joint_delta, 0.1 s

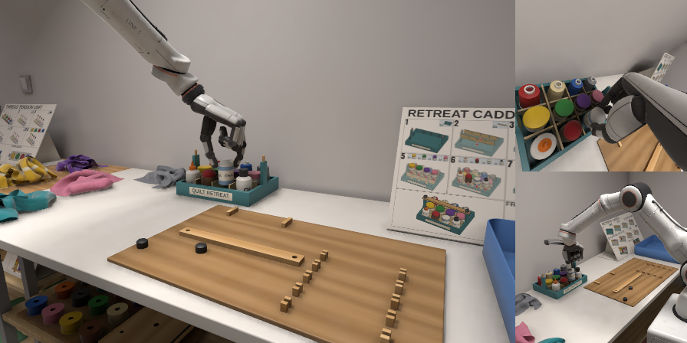R joints 3 41 81 -58 50 71, 781 -133 113, 0 0 -100, 54 -84 0, 23, tips 21 35 176, 22 96 178, 9 64 89, -14 61 80, -31 60 72. Torso joints 511. Base. Camera -17 -573 298, 89 38 -23, 39 -92 -1

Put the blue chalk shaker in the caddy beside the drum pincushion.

R502518503500480520485t502518496i502483495m500500500r500500500l501500500 B500500500
